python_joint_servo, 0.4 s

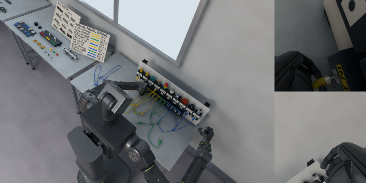R joints -22 63 36 113 89 -33 62, 506 -401 391, 55 79 -26, 82 -57 1, 14, tips 14 21 91, 14 59 92, 5 36 63, -8 34 55, -18 32 50. L joints 57 22 -75 53 50 -52 153, 680 153 43, 57 -57 -60, 5 -70 71, 3, tips 14 -26 91, 16 -47 92, 5 -38 53, -8 -36 47, -18 -35 43. Torso joints 802. Base. Camera -244 -327 1390, 51 33 -79, 66 -74 13
right.servo_j([-0.377, 1.095, 0.624, 1.980, 1.557, -0.578, 1.087])
right.gripper.move(0.014)
right.move_thumb(0.014, 0.021, 0.091)
right.move_index(0.014, 0.059, 0.092)
right.move_middle(0.005, 0.036, 0.063)
right.move_ring(-0.008, 0.034, 0.055)
right.move_little(-0.018, 0.032, 0.050)
left.servo_j([0.996, 0.384, -1.301, 0.929, 0.869, -0.905, 2.664])
left.gripper.move(0.003)
left.move_thumb(0.014, -0.026, 0.091)
left.move_index(0.016, -0.047, 0.092)
left.move_middle(0.005, -0.038, 0.053)
left.move_ring(-0.008, -0.036, 0.047)
left.move_little(-0.018, -0.035, 0.043)
torso.move(0.802)
base.move(0.000, 0.000, 0.000)

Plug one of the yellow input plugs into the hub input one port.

right.servo_j([-0.376, 1.096, 0.623, 1.980, 1.557, -0.577, 1.087])
right.move_thumb(0.014, 0.021, 0.090)
right.move_middle(0.005, 0.037, 0.063)
right.move_little(-0.018, 0.032, 0.049)
left.servo_j([1.001, 0.368, -1.298, 0.898, 0.870, -0.899, 2.657])
left.gripper.move(0.000)
left.move_thumb(0.015, -0.032, 0.089)
left.move_index(0.017, -0.041, 0.089)
left.move_ring(-0.009, -0.035, 0.047)
